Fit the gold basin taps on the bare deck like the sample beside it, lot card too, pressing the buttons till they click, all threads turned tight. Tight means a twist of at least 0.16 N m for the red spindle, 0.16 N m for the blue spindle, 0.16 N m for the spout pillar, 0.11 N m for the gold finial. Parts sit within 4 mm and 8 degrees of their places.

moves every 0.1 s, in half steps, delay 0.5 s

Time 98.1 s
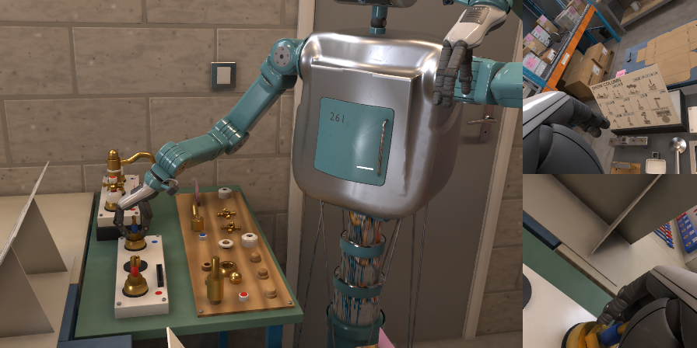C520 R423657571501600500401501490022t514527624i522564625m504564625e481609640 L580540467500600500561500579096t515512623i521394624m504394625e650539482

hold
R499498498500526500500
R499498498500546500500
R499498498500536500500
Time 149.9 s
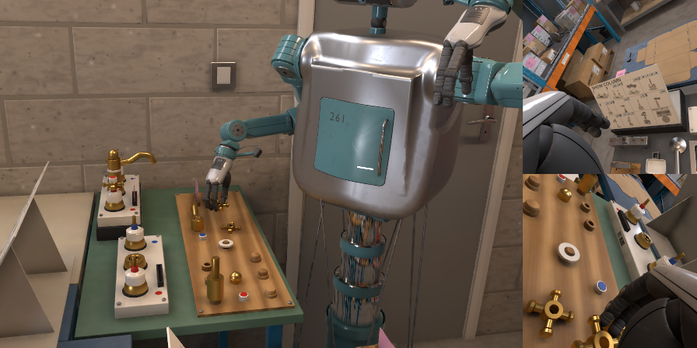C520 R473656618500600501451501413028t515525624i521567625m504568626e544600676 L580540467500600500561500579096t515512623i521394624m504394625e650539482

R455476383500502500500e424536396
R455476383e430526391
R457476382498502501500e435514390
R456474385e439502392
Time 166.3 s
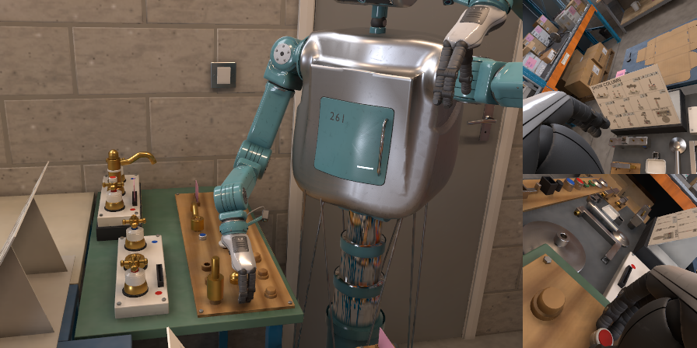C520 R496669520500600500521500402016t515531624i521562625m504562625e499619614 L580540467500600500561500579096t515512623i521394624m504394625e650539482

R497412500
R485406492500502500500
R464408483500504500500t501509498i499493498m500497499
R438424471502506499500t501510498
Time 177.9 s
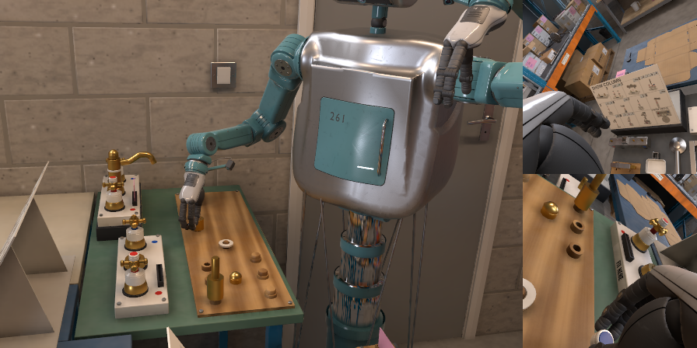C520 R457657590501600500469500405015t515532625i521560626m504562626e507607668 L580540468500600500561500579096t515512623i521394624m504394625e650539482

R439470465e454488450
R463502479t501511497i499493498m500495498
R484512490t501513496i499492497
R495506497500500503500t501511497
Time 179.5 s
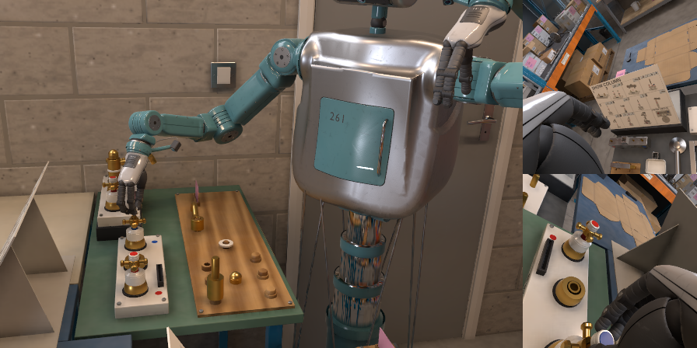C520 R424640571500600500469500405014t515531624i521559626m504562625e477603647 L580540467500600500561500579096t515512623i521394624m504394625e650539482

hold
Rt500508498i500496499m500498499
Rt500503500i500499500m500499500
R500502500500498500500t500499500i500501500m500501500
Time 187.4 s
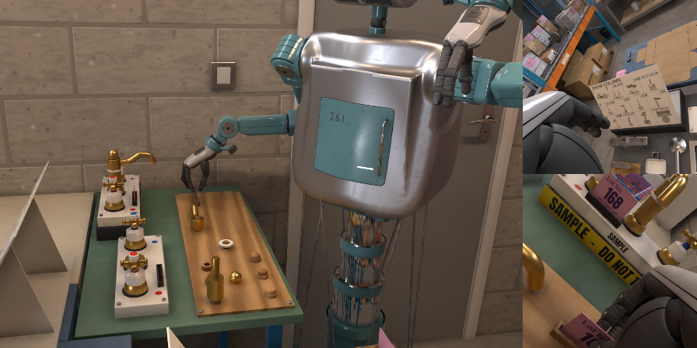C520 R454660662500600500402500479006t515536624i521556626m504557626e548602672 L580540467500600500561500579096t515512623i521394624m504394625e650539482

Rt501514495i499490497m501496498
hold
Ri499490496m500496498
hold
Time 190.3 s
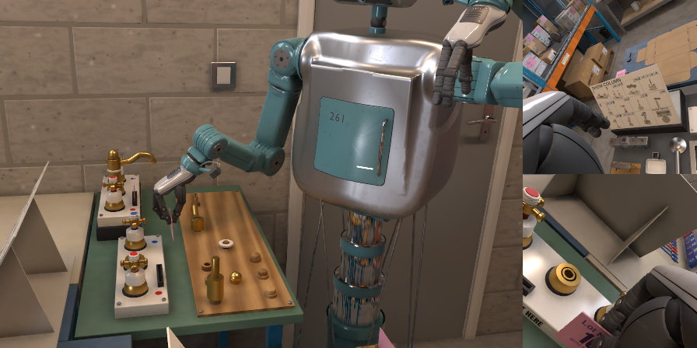C520 R447645564500600500402500479000t515539624i521550626m504552625e508622631 L579540467500600500561500579096t515512623i521394624m504394625e650539482

R499502464e482486479
hold
hold
hold
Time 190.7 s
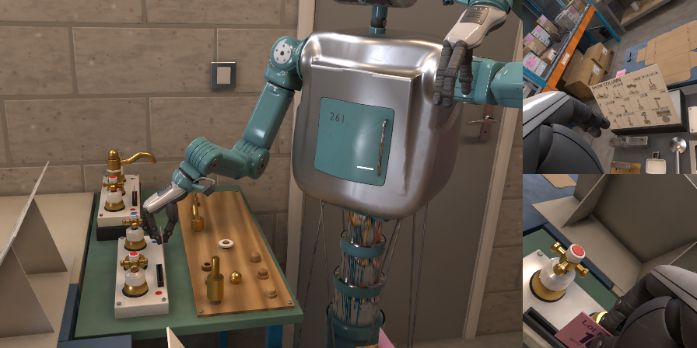C520 R446645539500600501402500479000t515539624i521550626m504552625e496618612 L580540467500600500561500579096t515512623i521394624m504394625e650539482

R503516500497504505500
R504532502492508509500
R504534502494506508500
R501526502
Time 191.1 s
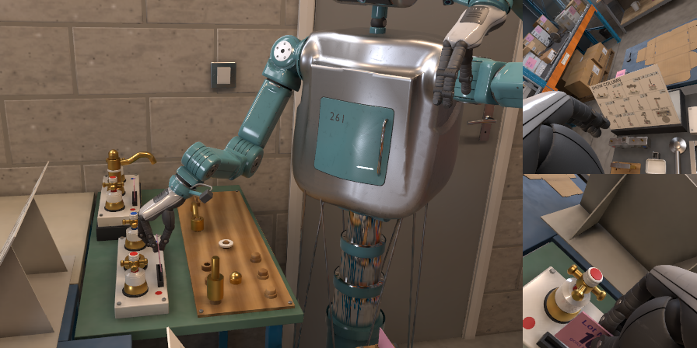C520 R445646532500600500402500479000t515539624i521550626m504552625e492615605 L580540467500600500561500579096t515512623i521394624m504394625e650539482

R500522500
R500522500
R501514502
hold
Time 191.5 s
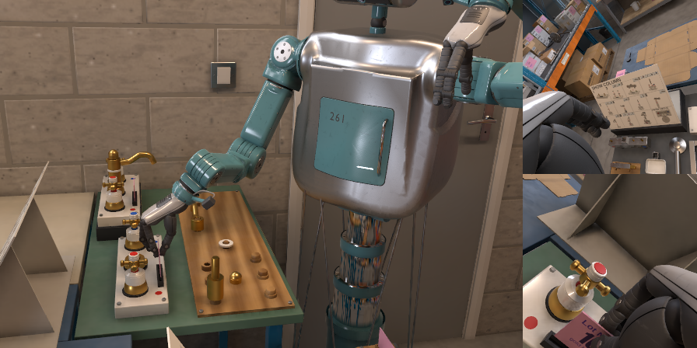C520 R446650532496600497402495482000t515539624i521550626m504552625e494616607 L580540467500600500561500579096t515512623i521394624m504394625e650539482

hold
hold
Rt501507498i500495498m500499499
Rt500499500i500499500m500499500
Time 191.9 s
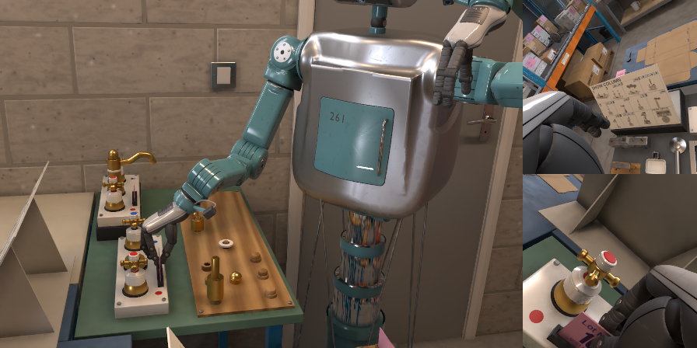C520 R446655532495600496402494483000t515539624i521550626m504552625e495617608 L580540467500600500561500579096t515512623i521394624m504394625e650539482

Ri500501500m500501500
Rt500498500i499502500m500502500
Rt500499500i500502500m500503500
Rt500498500i500503500m500503500
Rt500492500i500513500m500509500
Ri500512500m500509500
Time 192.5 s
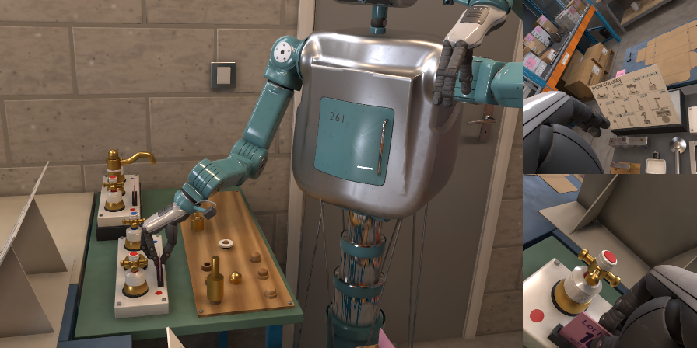C520 R446654532495600496402494483000t515539624i521551626m504552625e496617608 L580540467500600500561500579096t515512623i521394624m504394625e650539482

Rt500495500i500509500
Rm500504500
hold
hold
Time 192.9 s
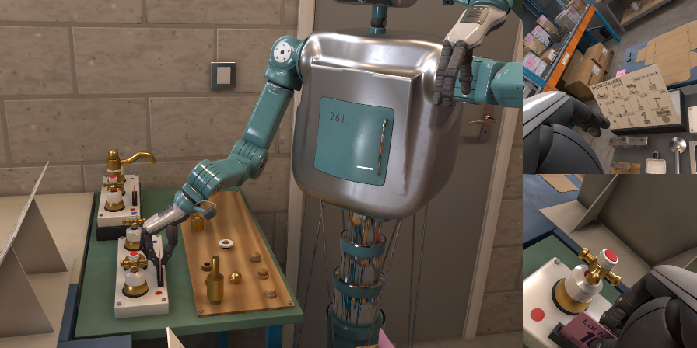C520 R446655532495600496402494483003t515536624i521553626m504555625e496617608 L580540467500600500561500579096t515512623i521394624m504394625e650539482

hold
hold
R500472500t500495500i500505499m500505500
R503446497500498500500t500489500i500511499m500511500
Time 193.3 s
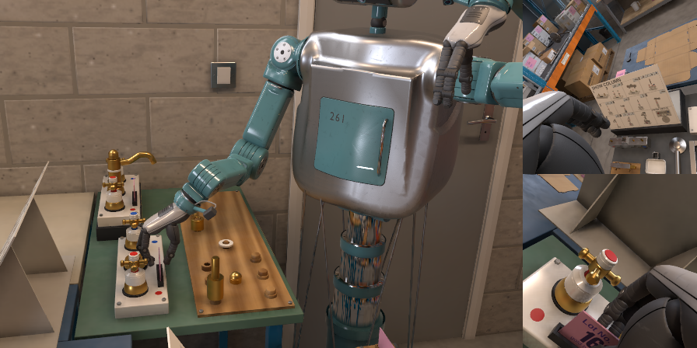C520 R446655532495600496402494483019t515530624i521564626m504564625e496617608 L580540467500600500561500579096t515512623i521394624m504394625e650539482

R524440488502484499500t500486500i500513500m500513500
R551450477505468496500t500490500
R578464465506452495500
R594478456506442495500e497500497
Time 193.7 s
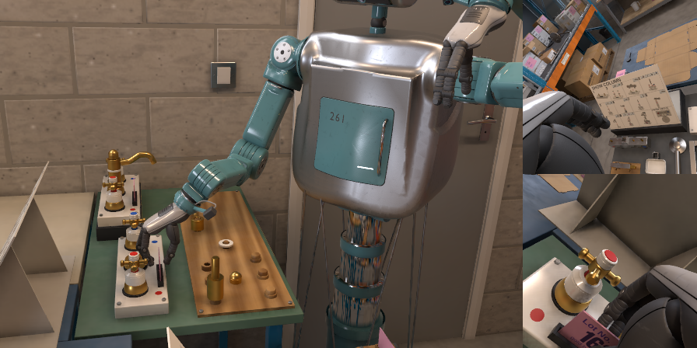C520 R446655532495600496402494483020t515529624i521565626m504565625e496617608 L580540467500600500561500579096t515512623i521394624m504394625e650539482

R602484453503438495500e497498497
R599486455502440496500
R582490464502450499500
R562492474502462499500e491494492
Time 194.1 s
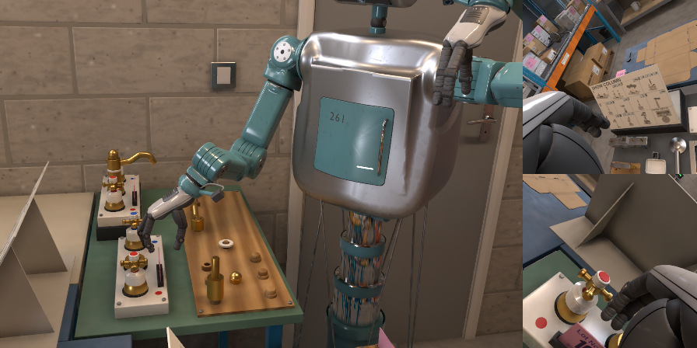C520 R451644530496600497404496471045t515517624i521577625m504577625e495616607 L580540467500600500561500579096t515512623i521394624m504394625e650539482

R534496484500478500500e486494496
Re492496499
hold
hold
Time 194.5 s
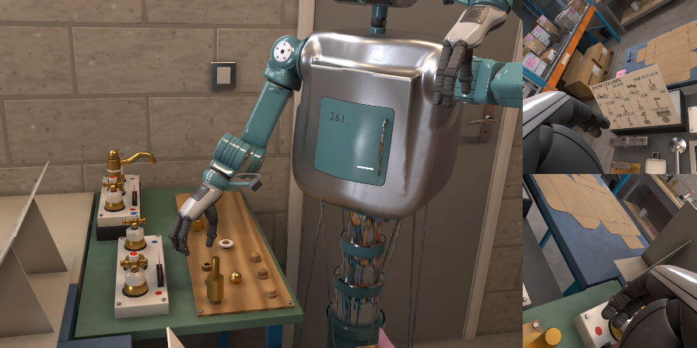C520 R472639520500600499426500433048t515516624i521578626m504578625e495616606 L579540467500600500561500579096t515512623i521394624m504394625e650539482

R500518500
R499538498
R500550500
R500554500499500498500
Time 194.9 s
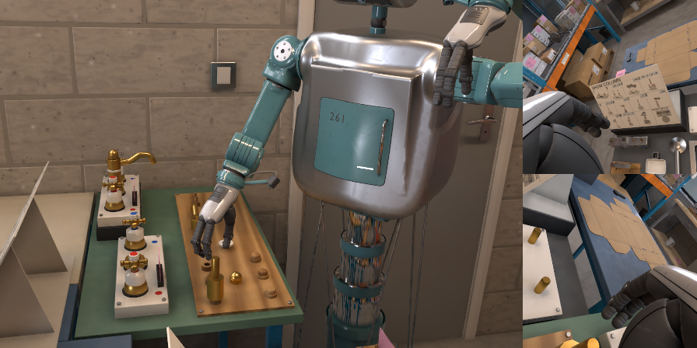C520 R480638517499600500439500421048t515516624i521578626m504578625e493615605 L580540467500600500561500579096t515512623i521394624m504394625e650539482

R500556500
R500554500
R500544500
R500532500
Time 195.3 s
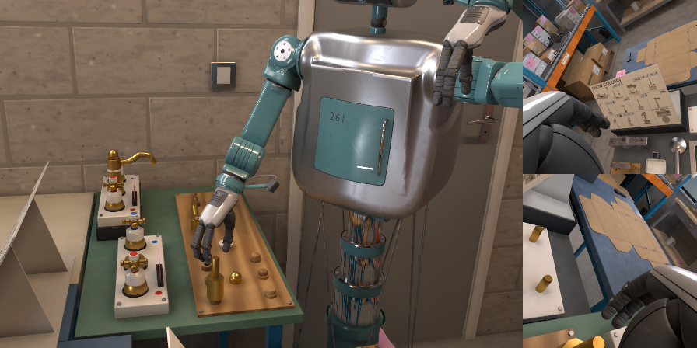C520 R480642517500600500439500421048t515516624i521578626m504578625e494616606 L580540467500600500561500579096t515512623i521394624m504394625e650539482

R500516500
hold
R500500500
hold
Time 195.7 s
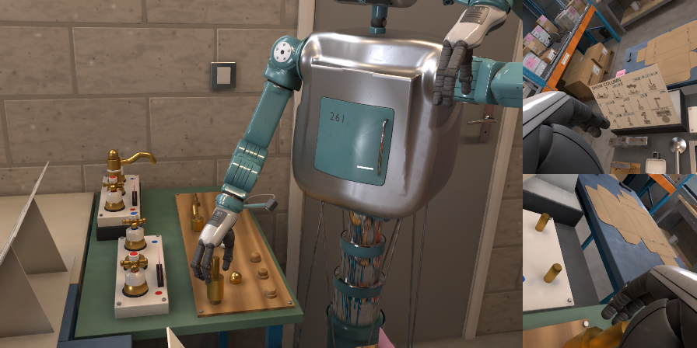C520 R480654517500600500439500421048t515516624i521578626m504578625e496617609 L580540467500600500561500579096t515512623i521394624m504394625e650539482

Rt500504500i500497500m500498500
Rt500506500i500495500m500495500
Rt500506500i500495500
Rt500505500i500495500m500496500
Rt500504500i500495500m500496500
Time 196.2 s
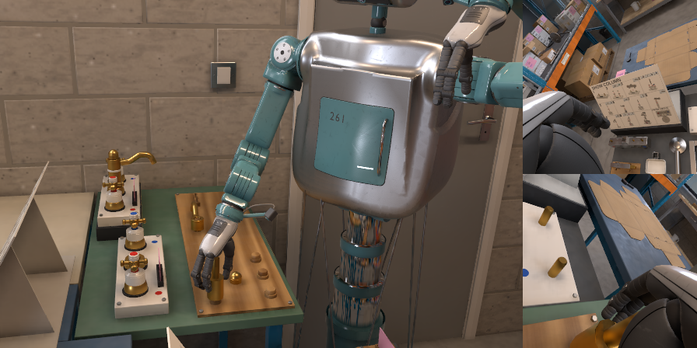C520 R480658517500600500439500421048t515516624i521578626m504578625e497618609 L580540467500600500561500579096t515512623i521394624m504394625e650539482

Rt500499500i500494500m500496500
Ri500494500m500496500
Rt500501500i500499500m500501500
Rt501510499i500496499m500499500
Rt502518496i500492497m500497499
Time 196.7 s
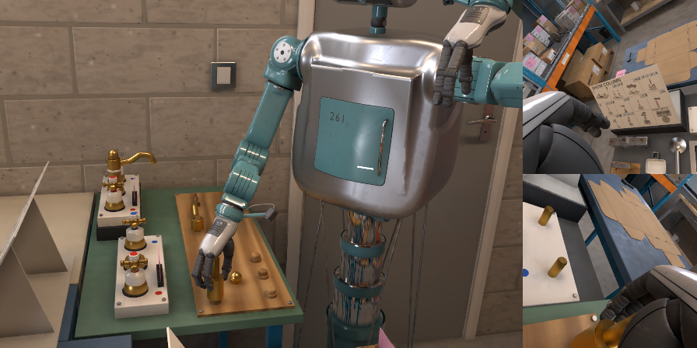C520 R480658517500600500439500421036t515521624i521572626m504573625e497618609 L580540467500600500561500579096t515512623i521394624m504394625e650539482

Rt502522494i500488496m500494498
Ri499487496
Ri499486496m500493498
Rt501519495
hold
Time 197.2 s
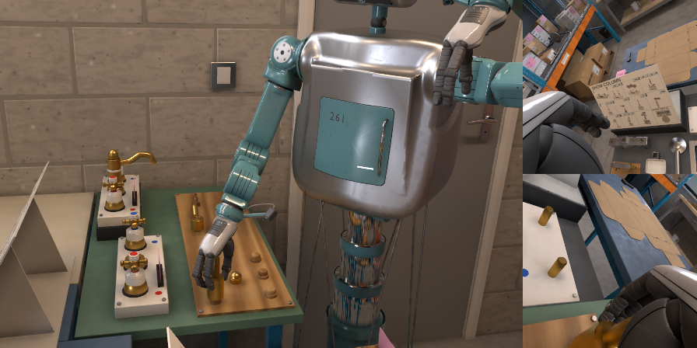C520 R480658517500600500439500421033t515522625i521569626m504571625e497618609 L580540467500600500561500579096t515512623i521394624m504394625e650539482

R500494500
R498470501
R490444503500498500500
R459432522500490500500
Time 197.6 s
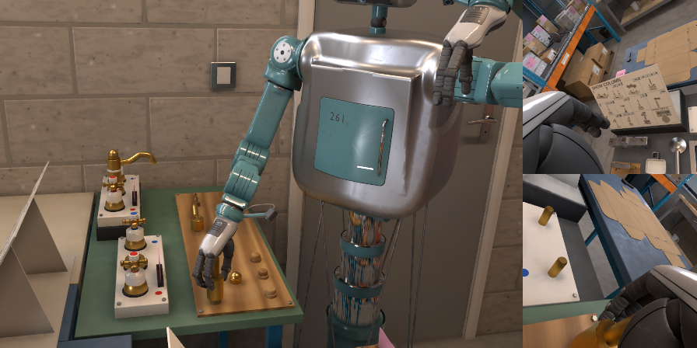C520 R480658517500600500439500421030t515524624i521569625m504570625e497618609 L580540467500600500561500579096t515512623i521394624m504394625e650539482

R426432542500480500500
R404436554500472500500
R399442555500464500500
R398452556503454500500
